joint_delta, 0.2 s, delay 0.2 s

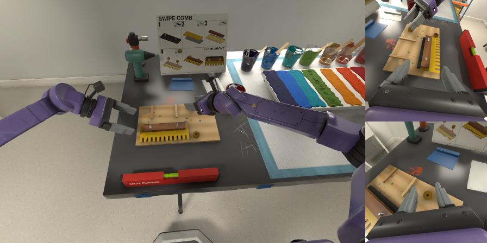R joints 76 49 91 104 45 41 20, 617 -90 49, 62 49 -62, 62 -79 0, 46. L joints 80 60 91 96 119 66 -92, 522 140 79, 0 -82 -57, -100 0 0, 80. Torso joints 616. Base. Head -5 52. Camera 125 -7 565, 61 -5 -79, -9 -100 0

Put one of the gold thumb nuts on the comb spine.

R464480508511336558646500 B500500500 E501499
